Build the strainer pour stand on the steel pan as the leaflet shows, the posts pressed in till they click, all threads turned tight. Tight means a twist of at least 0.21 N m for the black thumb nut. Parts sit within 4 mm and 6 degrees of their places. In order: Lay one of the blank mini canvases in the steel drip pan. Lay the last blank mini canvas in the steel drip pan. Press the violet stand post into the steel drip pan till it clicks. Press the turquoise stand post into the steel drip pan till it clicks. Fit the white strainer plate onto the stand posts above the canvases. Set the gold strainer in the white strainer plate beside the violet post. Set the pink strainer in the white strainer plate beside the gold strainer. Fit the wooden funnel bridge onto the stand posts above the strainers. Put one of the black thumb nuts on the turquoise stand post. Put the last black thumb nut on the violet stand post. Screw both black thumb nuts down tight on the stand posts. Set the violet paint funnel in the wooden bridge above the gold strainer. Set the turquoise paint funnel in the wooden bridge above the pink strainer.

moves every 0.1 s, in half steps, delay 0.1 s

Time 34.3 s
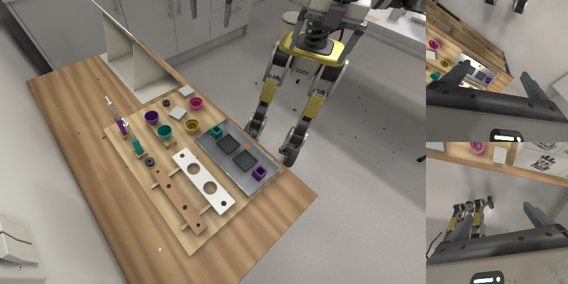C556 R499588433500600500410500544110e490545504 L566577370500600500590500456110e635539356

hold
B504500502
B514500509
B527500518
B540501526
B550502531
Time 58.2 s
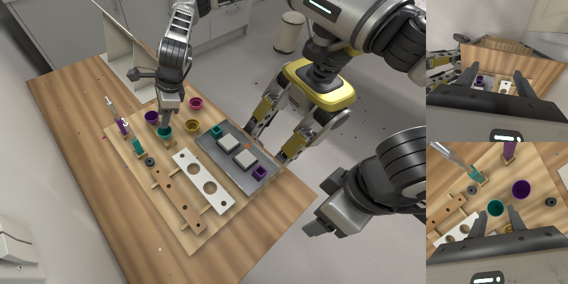C556 R458621352470595492476500597045e487570428 L554601276500600500421500439076e625557280

R398484517498524520500
R410486514498520516500
R426492510498512510500
R446500506
R468506500
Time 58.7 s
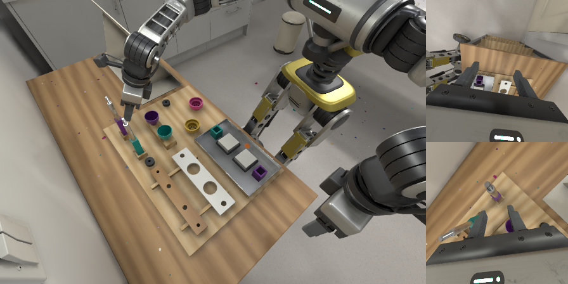C556 R435619356458591496491500600045e488567424 L554601276500600500421500439076e625557280

R486506498
hold
hold
R500500500
hold
R492504500500502500500
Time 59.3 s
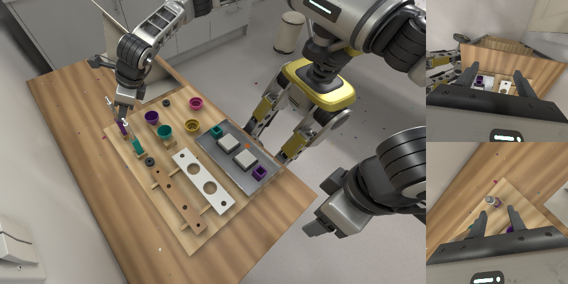C556 R433620356458591496491500600045e488567423 L554601276500600500421500439076e625557280

R478510498
R468516496500502500500
R462518496500502500500
R470516498
R484508500
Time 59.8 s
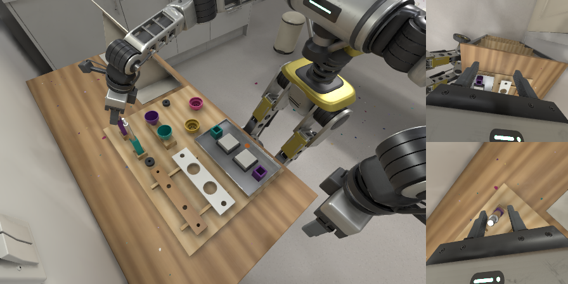C556 R425624355458591497492500600045e493568413 L554601276500600500421500439076e625557280

R494502500
hold
hold
R500500500500502502460
R498500500500502500460
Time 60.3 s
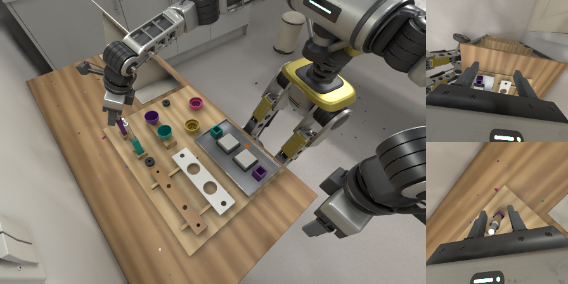C556 R424624355458591497493500600024e493568412 L554601276500600500421500439076e625557280

R500500500500500500475
R500500500
R500496502
R500480502
R500458498500498500500
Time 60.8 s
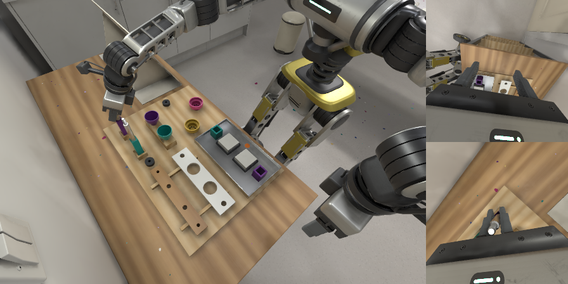C556 R424622355458591497493500600013e493567413 L554601276500600500421500439076e625557280

R508438494500490500500
R522428490500478500500
R546428482500470500500
R568436474500466500500
R584450468500464498500
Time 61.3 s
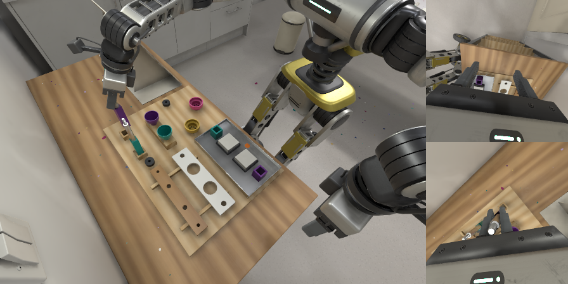C556 R434604351459590488472500596013e487560423 L554601276500600500421500439076e625557280

R592462464500464498500e492494520
R598472463500464500500e496502512 Le500498502
R600480463500464500500
R600486463500462498500
R600490461500462498500
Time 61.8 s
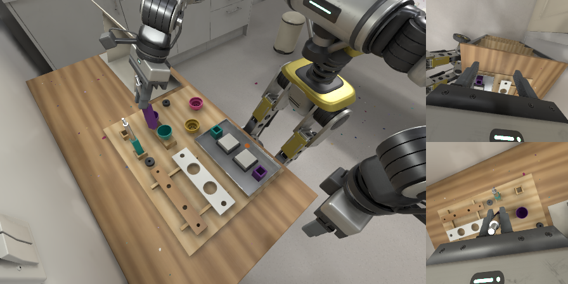C556 R461597341466591475440500580013e486559426 L554601276500600500421500439076e625557280

R600494463500464500500
R602496463500464500500
R602500463500462500500
R602504463500462500500
R602508465500464498500
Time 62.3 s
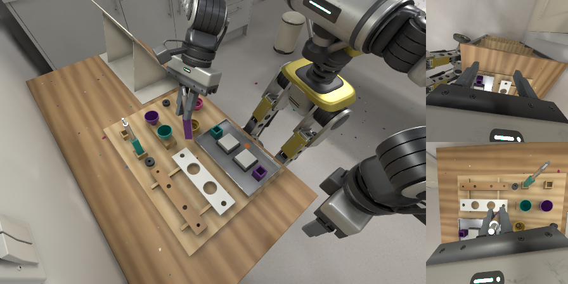C556 R489596331477590464416500554013e488559420 L554601276500600500421500439076e625557280

R600508465500464498500
R600512465500464500500
R600516467500464500500
R600520467500464500500
R598524467500462500500e530520456
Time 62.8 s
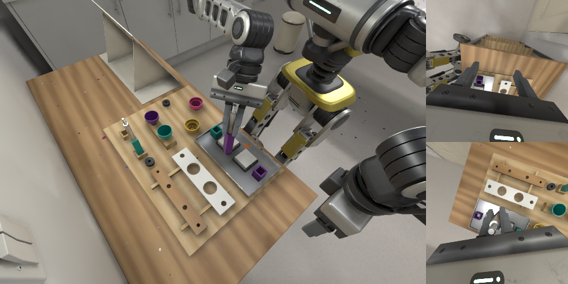C556 R517601321491591459402500522013e494561410 L554601276500600500421500439076e625557280

R596530467500462500500
R588536470500466500500
R568538478500472500500
R544536486500480498500
R520520494500488498500 L500500500
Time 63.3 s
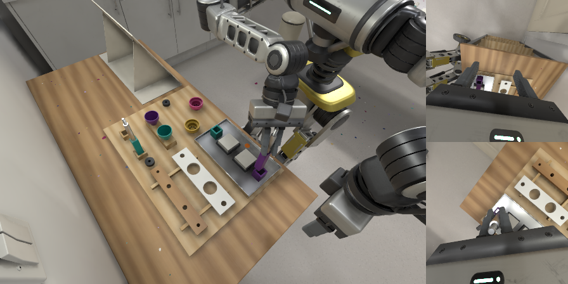C556 R538610314503591458400500493013e502567401 L554601276500600500421500439076e625557280

R506506500
hold
hold
hold
R498506502498500502500
R498512504
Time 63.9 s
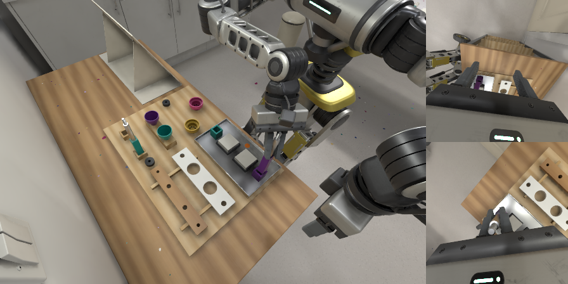C556 R538611314504591458400500491013e502568401 L554601276500600500421500439076e625557280

R500516504
R500516500
R500514500
hold
hold
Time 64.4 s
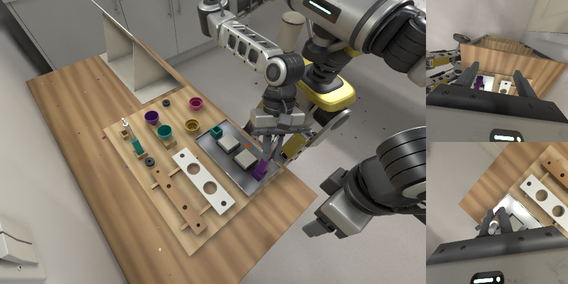C556 R538615315504590457400500491013e502570401 L554601276500600500421500439076e625557280

R498500500
hold
hold
R500518502
R500536502
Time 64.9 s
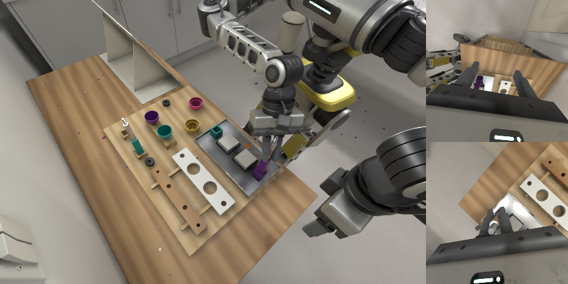C556 R538616315504590457400500491013e502571402 L554601276500600500421500439076e625557280

R498542500
R500538500
R500534500
R498544502
R498548502
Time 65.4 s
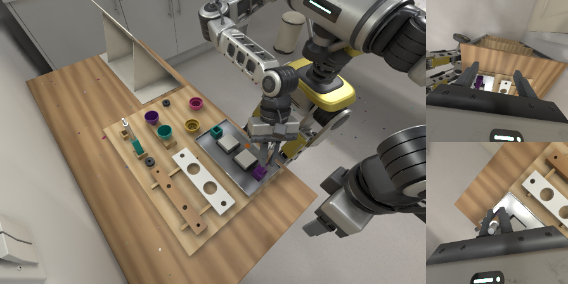C556 R538622314504590456400500491014e502574402 L554601276500600500421500439076e625557280

hold
hold
R498532504
R498520504
R498506504
R498496504e502498498
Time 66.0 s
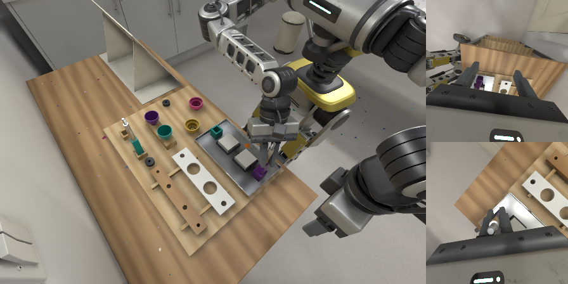C556 R538622314504589455400500490013e502574402 L554601276500600500421500439076e625557280

R500494504e504500496
hold
hold
R500494504504500502527
hold
